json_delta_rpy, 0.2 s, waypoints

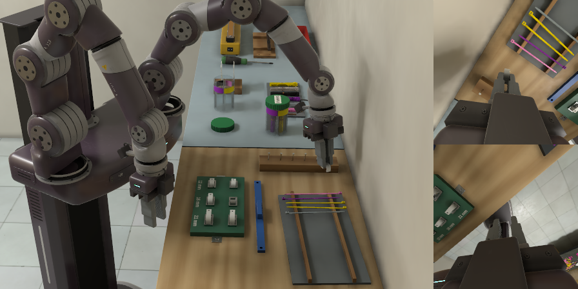R 306 -167 117, 0 0 -100, 0 -100 0, 24. L 498 323 74, 17 -6 -98, -55 -83 -5, 11. Base. Camera 1016 -1020 920, -47 73 -49, 84 54 0

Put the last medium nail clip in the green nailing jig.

{"right": {"position": {"x": 0.4, "y": -0.2, "z": -0.1}, "rotation": {"roll": 0.1, "pitch": -0.1, "yaw": 0.0}}, "left": {"position": {"x": -32.1, "y": -47.6, "z": 6.0}, "rotation": {"roll": -1.0, "pitch": 0.6, "yaw": -5.5}, "grip": 0.00}, "base": {"forward": -0.1, "left": -0.2, "turn_left": 0.0}}
